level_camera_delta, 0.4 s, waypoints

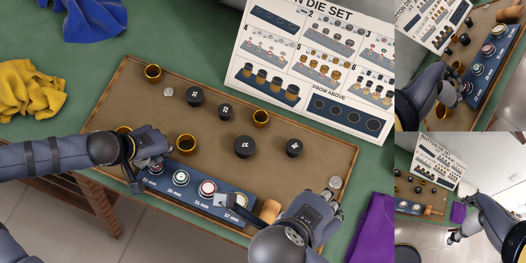R 155 925 244, 0 100 0, 65 0 76, 96, tips 15 -12 123, 21 106 124, 4 106 125, -13 107 122, -28 104 102. L -101 1268 488, 0 100 0, -83 0 -56, 0, tips 18 -36 106, 19 -52 108, 7 -45 65, -10 -41 58, -22 -41 52. Camera 1321, 0 91 41, 100 0 0

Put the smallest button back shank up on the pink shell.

R500500500 L500508499t501497499i501503498m500500500r500500500l501501501
